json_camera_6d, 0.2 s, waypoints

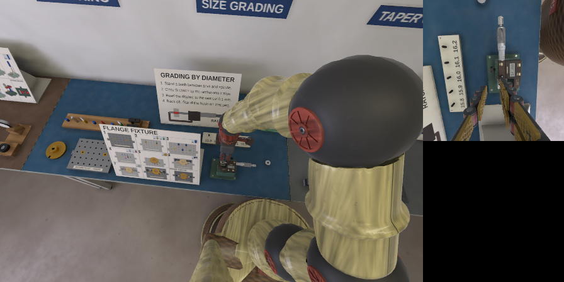R 63 58 851, -1 41 91, -11 90 -41, 27. Camera 937, 0 -42 -91
{"arm": {"position": [0.063, 0.058, 0.851], "rotation": [0.993, 0.107, -0.042, -0.115, 0.904, -0.411], "gripper": 0.027}}

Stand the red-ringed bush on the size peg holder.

{"arm": {"position": [0.053, 0.080, 0.845], "rotation": [0.993, 0.108, -0.039, -0.115, 0.900, -0.420], "gripper": 0.037}}
